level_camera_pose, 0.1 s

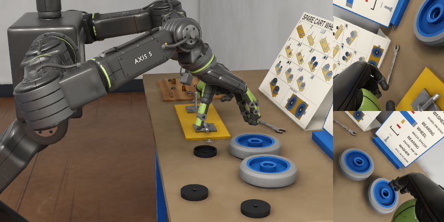R 117 380 1097, 0 100 -1, 94 0 34, 96, tips 15 -12 123, 21 106 124, 4 106 125, -13 107 122, -28 104 102. L 127 431 1406, 1 88 48, -100 2 -1, 10, tips 18 -29 107, 18 -65 108, 6 -43 74, -10 -40 66, -21 -39 59. Base. Camera 508, -1 31 95, 100 2 0
R529595524500600499594500534096t500500500i500500500m500500500r500500500l500500500 L532608601501588548400502499010t500500500i500500500m500500500r500500500l500500500 B500500500

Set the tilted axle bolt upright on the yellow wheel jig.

L527615597501583556400500501010i499500500r500499499
